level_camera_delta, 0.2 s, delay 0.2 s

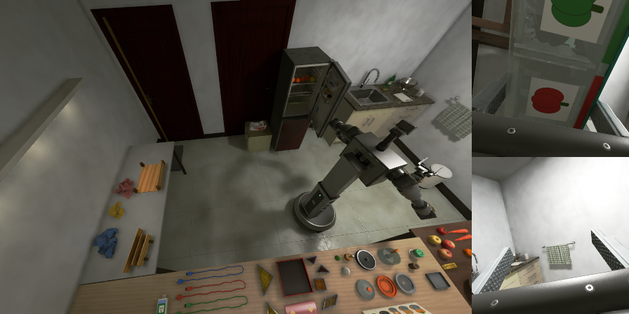R 1663 1202 816, 79 -37 49, 53 0 -85, 110. L 1369 1490 1194, 41 -3 -91, -1 -100 2, 100. Base. Camera 1702, -2 79 61, 100 3 0

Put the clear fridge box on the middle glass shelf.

R499499500500500500500 L498497499498500499493 B515502634
